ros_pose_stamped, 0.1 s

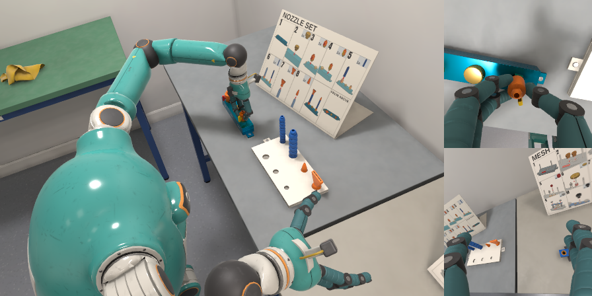R 387 -319 329, 83 25 -50, 2 -91 -42, 126, tips 0 -75 146, 12 74 147, -12 74 147. L 471 330 66, 0 0 -100, 15 -99 0, 13, tips 0 16 145, 12 -15 147, -12 -13 147. Base. Camera 175 -558 885, 15 68 -72, 92 -36 -14
right_pose: {position: {x: 0.3873, y: -0.3191, z: 0.3293}, orientation: {x: -0.860, y: 0.093, z: -0.463, w: 0.195}}
right_gripper: {position: 0.1261}
right_thumb: {thumb_x: 0.0000, thumb_y: -0.0749, thumb_z: 0.1456}
right_index: {index_x: 0.0115, index_y: 0.0736, index_z: 0.1467}
right_middle: {middle_x: -0.0115, middle_y: 0.0736, middle_z: 0.1467}
left_pose: {position: {x: 0.4711, y: 0.3300, z: 0.0660}, orientation: {x: 0.997, y: 0.076, z: 0.000, w: 0.001}}
left_gripper: {position: 0.0132}
left_thumb: {thumb_x: 0.0000, thumb_y: 0.0162, thumb_z: 0.1453}
left_index: {index_x: 0.0115, index_y: -0.0147, index_z: 0.1469}
left_middle: {middle_x: -0.0115, middle_y: -0.0135, middle_z: 0.1466}
base: {forward: 0.0000, left: 0.0000, turn_left: 0.000}

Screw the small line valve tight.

right_pose: {position: {x: 0.3875, y: -0.3195, z: 0.3290}, orientation: {x: -0.860, y: 0.093, z: -0.462, w: 0.195}}
left_pose: {position: {x: 0.4711, y: 0.3301, z: 0.0660}, orientation: {x: 0.988, y: -0.155, z: 0.003, w: -0.001}}
left_gripper: {position: 0.0002}
left_thumb: {thumb_x: 0.0000, thumb_y: -0.0069, thumb_z: 0.1343}
left_index: {index_x: 0.0115, index_y: 0.0055, index_z: 0.1388}
left_middle: {middle_x: -0.0115, middle_y: 0.0039, middle_z: 0.1394}
base: {forward: -0.0002, left: 0.0001, turn_left: 0.000}
